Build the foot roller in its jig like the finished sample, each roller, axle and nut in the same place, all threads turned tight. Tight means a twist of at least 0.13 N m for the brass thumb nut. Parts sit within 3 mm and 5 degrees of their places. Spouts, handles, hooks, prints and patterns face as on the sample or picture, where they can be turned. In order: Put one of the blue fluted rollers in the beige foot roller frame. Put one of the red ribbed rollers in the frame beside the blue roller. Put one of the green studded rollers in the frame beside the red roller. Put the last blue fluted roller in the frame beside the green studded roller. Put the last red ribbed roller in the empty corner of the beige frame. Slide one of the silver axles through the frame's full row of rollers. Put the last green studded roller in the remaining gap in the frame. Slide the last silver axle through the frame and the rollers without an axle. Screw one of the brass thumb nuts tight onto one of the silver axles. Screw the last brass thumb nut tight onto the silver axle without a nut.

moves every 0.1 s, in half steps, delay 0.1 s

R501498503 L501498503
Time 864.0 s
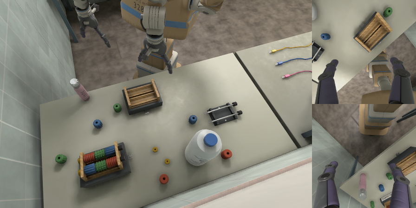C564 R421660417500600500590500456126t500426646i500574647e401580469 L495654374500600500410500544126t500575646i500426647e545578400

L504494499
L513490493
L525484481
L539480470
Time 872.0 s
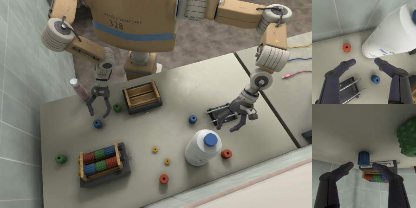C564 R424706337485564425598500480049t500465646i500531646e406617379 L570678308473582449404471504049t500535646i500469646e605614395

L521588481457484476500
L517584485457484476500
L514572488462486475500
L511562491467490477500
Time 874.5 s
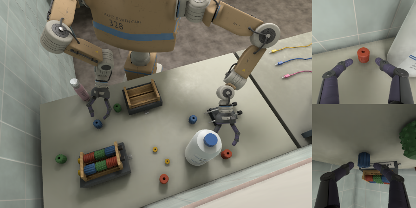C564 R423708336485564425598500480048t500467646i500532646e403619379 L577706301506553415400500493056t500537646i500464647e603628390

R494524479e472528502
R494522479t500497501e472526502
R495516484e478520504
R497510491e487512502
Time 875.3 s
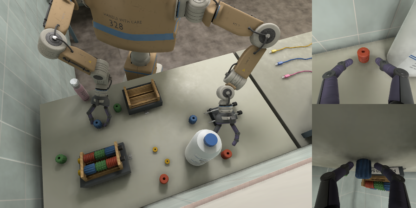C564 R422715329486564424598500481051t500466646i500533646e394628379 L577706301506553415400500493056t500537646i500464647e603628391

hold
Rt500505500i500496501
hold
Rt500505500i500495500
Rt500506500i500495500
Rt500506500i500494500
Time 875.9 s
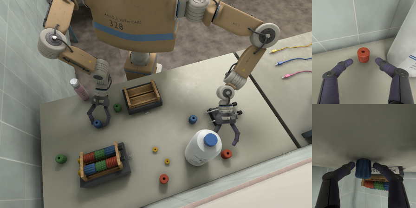C564 R422715329486564424598500481043t500470646i500530647e394628379 L577706301506553415400500493056t500537646i500464647e603628391

Rt500506500i500495500
Rt500501499i500498499
Rt500505498i500492498
Rt500509497i500486496
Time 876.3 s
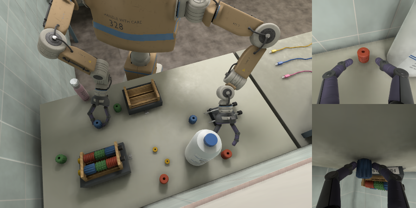C564 R422715329486564424598500481036t500474647i500527647e394628379 L577706301506553415400500493056t500537646i500464647e603628391

Rt500512497i500483495
hold
Rt500512497i500483495
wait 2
R499490502
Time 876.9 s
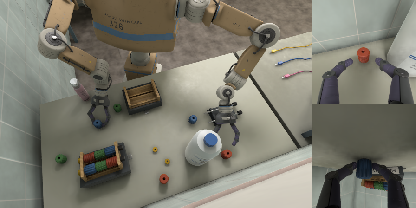C564 R422715329486564424598500481033t500476646i500526647e394628379 L577706301506553415400500493056t500537646i500464647e603628391

R500478500503502499500e487498502
R501460492508506494500e472488502
R505446485512508487500e477464501
R514428477519514481500
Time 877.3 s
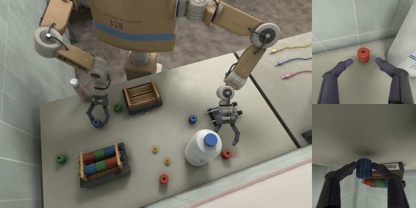C564 R423709328486567428598498478033t500476646i500526647e391627380 L577706301506553415400500493056t500537646i500464647e603628391

R525416474526518477500e499434502
R540414481532520472500e515436498
R553418492532522470500e530450499
R565430508535524469500e544454501
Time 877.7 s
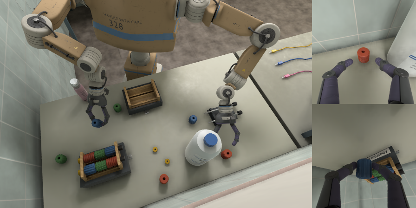C564 R430692323491583445592486463033t500476646i500526647e390613380 L577706301506553415400500493056t500537646i500464647e603628390

R572442523536524467500e551452504
R578454539535522469500e553456506
R577466549534522471500e546470506
R576478558535522469500e536482505
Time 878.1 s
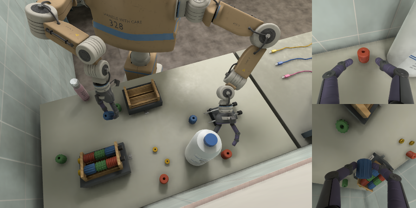C564 R447681330504595469579478443033t500476646i500526647e400603381 L578706301506553415400500493056t500537646i500464647e603628390

R574488563535522469500e520500502
R573494569535524469500e509518497
R568502572533524468500e496530492
R563508579536522467500
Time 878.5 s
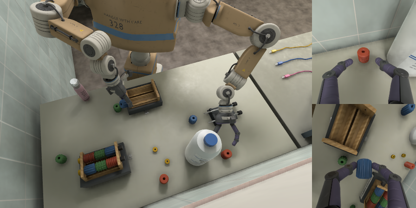C564 R464679344523597492562480424033t500476646i500526647e405602381 L577706301506553415400500493056t500537646i500464647e603628391

R557512579535522469500
R554518582535522469500
R551522585533522468500
R542522578530520472500
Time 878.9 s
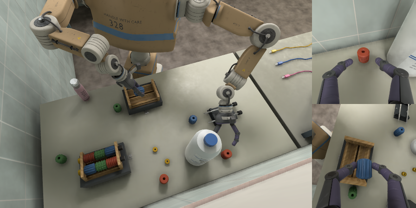C564 R479683364548587513542491410033t500476646i500526647e397618379 L577706301506553415400500493056t500537646i500464647e603628390

R531518567526516477500
R520514548518512483500
R511508531512508489500
R505502516
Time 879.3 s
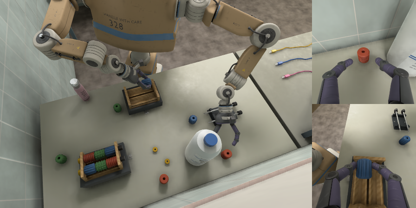C564 R485686374559578519532499405033t500476646i500526647e393629380 L577706301506553415400500493056t500537646i500464647e603628391

R499502508
R498500506501500498500
hold
hold
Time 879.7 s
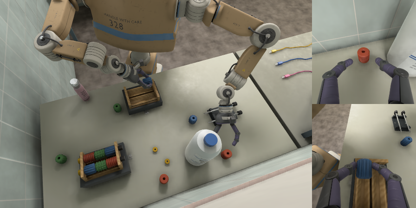C564 R485686376561576520531500405033t500476646i500526647e391632380 L577706301506553415400500493056t500537646i500464647e603628390

R497500501
R499502502499502502500
R499508504499502504500
R498514506499502504500
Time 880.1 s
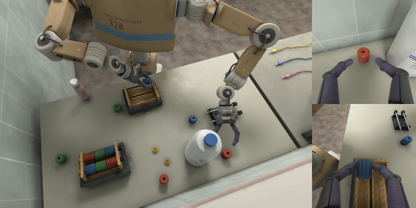C564 R486688376560577520531500405033t500476646i500526647e392632380 L577706301506553415400500493056t500537646i500464647e603628390

R498522506499502504500
R501526504
R501528504
R501528504498500499500
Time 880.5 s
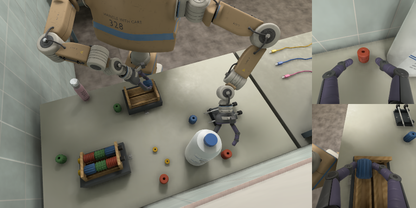C564 R486693376559579519530501405033t500476646i500526647e393634380 L577706301506553415400500493056t500537646i500464647e603628390

R501524503
R501518503
R501512504
R501508504
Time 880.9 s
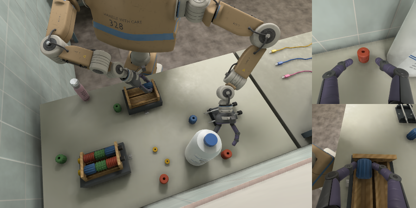C564 R486699376559579518530500405033t500476646i500526647e394638381 L577706301506553415400500493056t500537646i500464647e603628390

R499504502
R499502502t500508497i500487496
Rt500503499i500495499
Rt500499500i500501500
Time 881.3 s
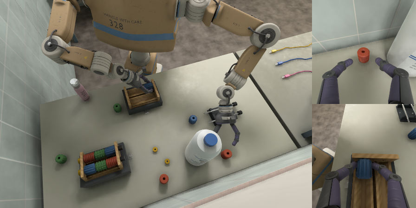C564 R487700376559578518530500405034t500475646i500526647e394639382 L577706301506553415400500493056t500537646i500464647e603628390

Rt500497500i500503500
Ri500503500
Rt500498500
Rt500498500i500501500
Ri500499500
Ri500499500
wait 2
R497488503 L497490501498496506500
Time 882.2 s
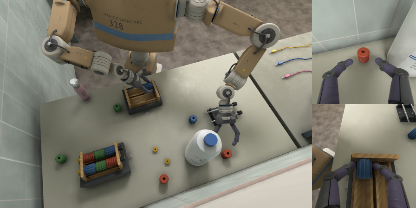C564 R487700376559579518530500405041t500471646i500528647e394639382 L577706301506553415400500493056t500537646i500464647e603628390

R497478503 L498482499498490512500
R496466501 L498470499498484518500
R490458497497498503500t500494500i500506500 L497458497498478527500
R477450486492492506500t500492500i500508500 L495450496499472535500
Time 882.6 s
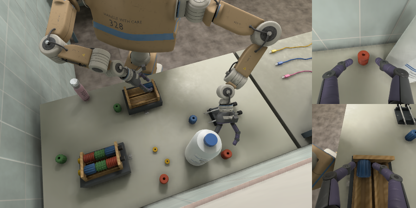C564 R486693375558579518530499405042t500470646i500529647e393635381 L577700300508553415403486482056t500537646i500464647e604626392

R464448476485486508500 L495444494497468541500
R445452462478480510500 L496440492497466543500
R432462451473476512500 L496442492497466541500
R422472442470472516500 L496442492497466541500
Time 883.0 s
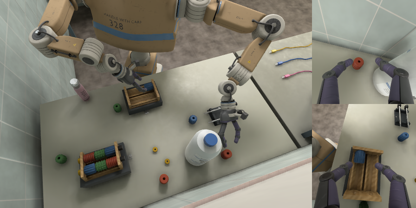C564 R476685368552584513541489410056t500463646i500536647e391626380 L577690299511554417416460463056t500537646i500464647e605624395

R415478437469470518500 L496440492499466544500
R415484437469472518500 L495442494499466544500
R415488437467472517500e481452509 L495442494497466543500
R414492439467470517500 L498442493497464543500
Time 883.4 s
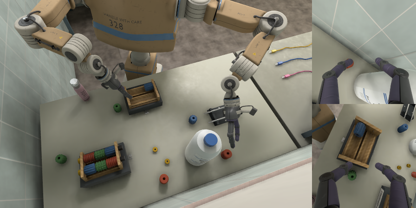C564 R458681354539592502562476425056t500463646i500536647e386614380 L576677297514556419446436446056t500537646i500464647e605621394

R412496439467472519500 L498442493499464544500
R412500439467472519500 L496444492499464544500
R414500439467472517500 L498452493499466542500
R413502437467470517500 L497468495497466541500
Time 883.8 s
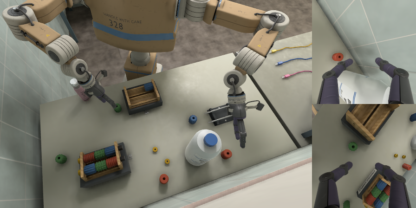C564 R437681337527595485581469451056t500463646i500536647e378606384 L576665294516560422490422438056t500537646i500464647e603616389

R413506437467470517500 L500488500497464543500
R416510440467472517500 L499510502497466543500
R414512439465472516500e466504514 L500528506499466544500
R414516439465472516500 L501540509497466541500
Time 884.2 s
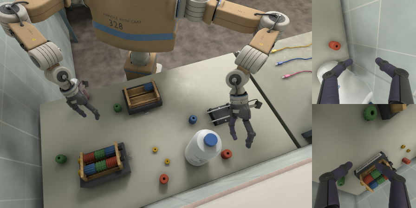C564 R420683324521593469592470475056t500463646i500536647e372606386 L576666294516564424527424441056t500537646i500464647e602616388

R414520441467472517500 L501546509497466541500
R416526442467472517500 L501548511497466543500
R418532442465470516500 L501550511497466543500
R421542446465470516500 L501550511497466543500
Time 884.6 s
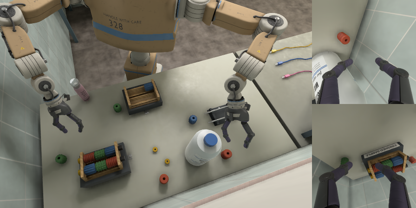C564 R401688309519585452598480503056t500463646i500536647e364610389 L577677296514567427564438455056t500537646i500464647e602619388

R426548447468472515500 L501548511497468541500
R435550454470476514500 L503550511497468543500
R446546464473478512500 L503552511497466543500
R465534478479484508500 L502552513497466543500
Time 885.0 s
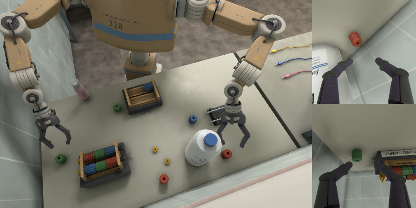C564 R386699297521576438597494525056t500463646i500536647e359620391 L577689297510570429589462476056t500537646i500464647e603622390

R479524487486490506500 L500550513497468541500
R491510495 L501542511497472537500e497506495
R497504501 L499538508498476533500
R499500502498500499500 L500524506497482522500
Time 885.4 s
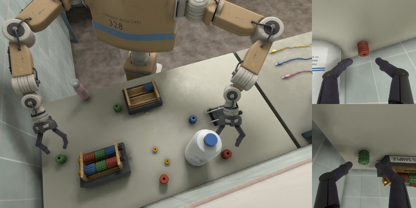C564 R382703294522571433595500532056t500463646i500536647e360627392 L577701299505571429600493501056t500537646i500464647e603624390

L500514506498488512500
L498504506500496506500
L499500504
L499496502499500502500
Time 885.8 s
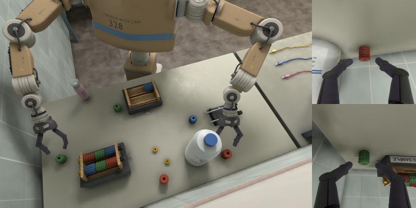C564 R382704294523571433595500532056t500463646i500536647e360628392 L578704300505571430600500507056t500537646i500464647e603625390

hold
hold
R499496504 L498502499t500499500i500501500
L499508496501500498500t500495499i500507499
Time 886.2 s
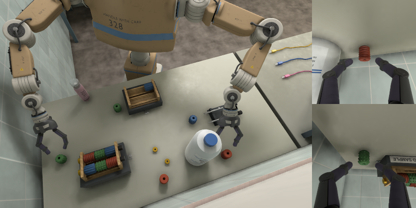C564 R382704294523571433595500532056t500463646i500536647e360628392 L578704300504571429600501507056t500537646i500464647e603625390

L501516492t500499500i500501500
L500520485t500495499i500507499
L500524481t500500501i500499500
L500524481
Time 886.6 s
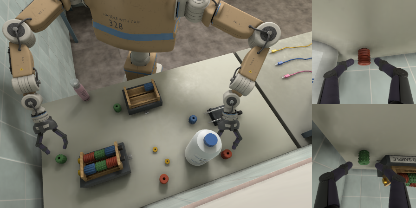C564 R382703294523571433595500532056t500463646i500536647e360628392 L578709296505571430600500507047t500532646i500469646e600628386

L498518485t500502500
L499510489t500501500
L500506494
L501502498
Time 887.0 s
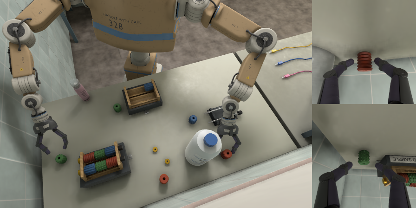C564 R382703294523571433595500532056t500463646i500536647e360627392 L578713293505571430600500507051t500534646i500467646e598629383

hold
L497496501
Lt500495500i500505500
hold
Lt500495500
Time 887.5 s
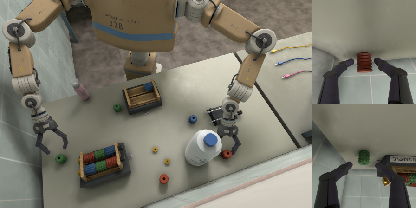C564 R382703294523571433595500532056t500463646i500536647e360627392 L578713292505571430600500507047t500532646i500469646e598630383

Lt500494500i500505500
Lt500494500i500504500
Lt500494500i500504500
Lt500498499i500501500
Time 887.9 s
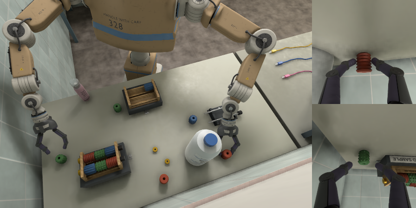C564 R382703294523571433595500532056t500463646i500536647e360627392 L578713292505571430600500507037t500526647i500473647e598630383

Lt500495498i500508498
Lt500491497i500515496
Lt500489497i500518495
Li500516495
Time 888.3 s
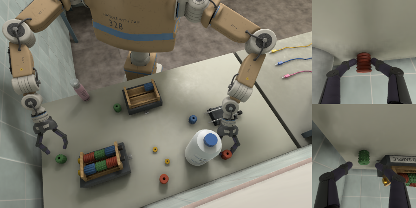C564 R382703294523571433595500532056t500463646i500536647e360627392 L578713292505571430600500507033t500524646i500475646e598630383

Lt500488497i500516495
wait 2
R498486508500502500500 L499488504498500499500
R498472512500504500500 L498476508498502499500
R496450518500508500500e486458506 L493460517497508501500
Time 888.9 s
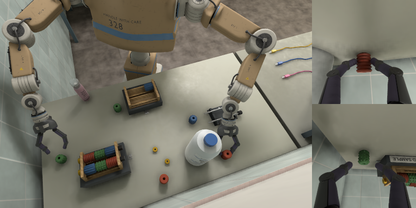C564 R382703294522571433595500532056t500463646i500536647e359627392 L578713292505571429600500507032t500524646i500475646e598630383

R494434525502512501500e480448510 L489448528495516503500
R492416533504514499500e476442524 L484436543492524504500
R492408539504516499500e474440528 L478432558492532506500
R491406543502516501500e478436531 L471432571490538505500
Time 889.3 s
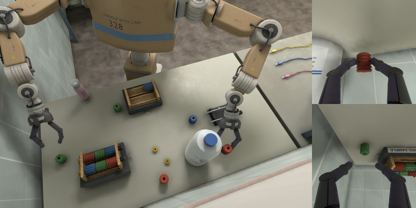C564 R380687300515572432598500522056t500463646i500536647e351612398 L575701300493568427600502492032t500524646i500475646e606624397

R487408546502516501500 L467436578487540507500
R485412554504518499500 L465444585487542507500
R485414560504518499500 L462452589489542507500e515488585
R483422566504518499500 L460460592489542509500
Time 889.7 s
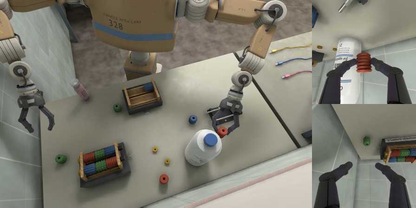C564 R378669309508572431599500511056t500463646i500536647e347602405 L569689314472561426594504467032t500524646i500475646e610620412

R482430572504518499500 L460468592489542509500
R481438580504518499500e488454544 L459476596489544507500
R479450586506518500500 L459482596489542507500e496486553
R475460591506518500500 L459486596489542507500e494492546
